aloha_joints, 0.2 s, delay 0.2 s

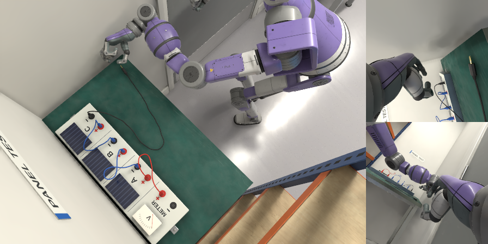R joints -5 61 2 139 6 11 39, 381 -127 53, 55 61 -57, 38 42 82, 11, tips 18 29 106, 18 66 108, 6 44 74, -10 40 66. L joints 103 12 -71 75 -14 -103 14, 684 165 117, 13 92 -36, -99 9 -13, 10, tips 17 -29 106, 18 -65 108, 7 -43 74, -10 -40 66. Torso joints 300. Base. Camera 403 694 1123, 1 -29 -96, -100 -2 -1
[1.796, 0.209, -1.236, 1.310, -0.240, -1.806, 0.248, 0.11, 0.017, -0.029, 0.106, 0.018, -0.065, 0.108, 0.007, -0.043, 0.074, -0.010, -0.040, 0.066, -0.081, 1.070, 0.043, 2.421, 0.099, 0.200, 0.688, 0.11, 0.018, 0.029, 0.106, 0.018, 0.066, 0.108, 0.006, 0.044, 0.074, -0.010, 0.040, 0.066, 0.300, 0.000, 0.000, 0.000]

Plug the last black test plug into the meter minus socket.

[1.796, 0.209, -1.236, 1.310, -0.240, -1.806, 0.248, 0.11, 0.017, -0.029, 0.106, 0.018, -0.065, 0.108, 0.007, -0.043, 0.074, -0.010, -0.040, 0.066, -0.081, 1.070, 0.044, 2.421, 0.099, 0.201, 0.688, 0.12, 0.018, 0.029, 0.106, 0.017, 0.066, 0.108, 0.006, 0.044, 0.074, -0.010, 0.040, 0.066, 0.300, -0.005, -0.010, 0.000]
